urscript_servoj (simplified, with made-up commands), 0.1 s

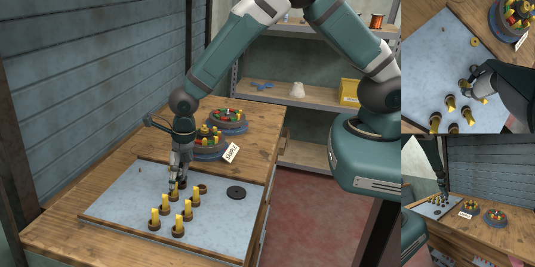R joints -20 40 104 36 113, 534 202 53, 3 60 -80, -4 -80 -60, 0, tips 16 42 123, 18 64 108, 6 43 74. Torso joints 656. Base. Camera 270 846 571, 25 -85 -46, -95 -30 3
servoj([-0.3532, 0.7068, 1.8065, 0.6270, 1.9709])
rq_move(255)
set_thumb([0.016, 0.042, 0.123])
set_index([0.018, 0.064, 0.108])
set_middle([0.006, 0.043, 0.074])
set_torso([0.656])
set_base([0.000, 0.000, 0.0000])

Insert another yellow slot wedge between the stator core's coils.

servoj([-0.3544, 0.7116, 1.8051, 0.6252, 1.9722])
set_thumb([0.018, 0.056, 0.117])
set_index([0.018, 0.060, 0.108])
set_base([0.000, 0.000, 0.0002])
